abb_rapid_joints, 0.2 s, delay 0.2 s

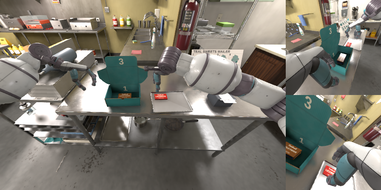R joints 98 42 -72 113 46 -85 65, 743 -89 150, 2 0 -100, 100 2 2, 66, tips 21 15 154, 30 101 154, 6 101 155. L joints 76 58 -37 89 104 -80 -13, 715 336 170, -28 -31 -91, -73 68 0, 41, tips 21 -27 154, 30 -88 155, 6 -89 154. Torso joints 471. Base. Head 0 42. Camera 204 0 549, 74 0 -67, 0 -100 0
T_ROB_R: MoveAbsJ [97.5,41.6,-71.8,113.0,46.3,-85.4,65.3], vmax, fine, tool0;
T_ROB_R: g_MoveTo 66.0;
T_ROB_R: Set_thumb [21.3,14.5,153.5];
T_ROB_R: Set_index [29.7,100.9,154.3];
T_ROB_R: Set_middle [5.8,101.0,154.6];
T_ROB_L: MoveAbsJ [75.9,58.0,-37.5,89.4,103.7,-79.8,-13.1], vmax, fine, tool0;
T_ROB_L: g_MoveTo 41.0;
T_ROB_L: Set_thumb [21.4,-27.2,153.6];
T_ROB_L: Set_index [29.5,-88.1,154.8];
T_ROB_L: Set_middle [5.7,-89.0,154.2];
Set_torso [471.4];
Set_base [0.0,0.0,0.0];
Set_head [0.1,42.0];

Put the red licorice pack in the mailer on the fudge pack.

T_ROB_R: MoveAbsJ [96.9,45.9,-70.9,114.0,47.5,-84.0,63.0], vmax, fine, tool0;
T_ROB_R: g_MoveTo 66.1;
T_ROB_R: Set_thumb [21.1,14.7,153.5];
T_ROB_R: Set_index [29.7,101.0,154.3];
T_ROB_R: Set_middle [5.8,101.0,154.5];
T_ROB_L: MoveAbsJ [75.7,57.9,-37.6,89.1,103.7,-79.8,-13.4], vmax, fine, tool0;
T_ROB_L: g_MoveTo 40.9;
T_ROB_L: Set_thumb [21.4,-27.4,153.6];
T_ROB_L: Set_index [29.5,-88.3,154.9];
T_ROB_L: Set_middle [5.7,-88.4,154.2];
Set_torso [473.1];
Set_base [0.1,-0.1,0.0];
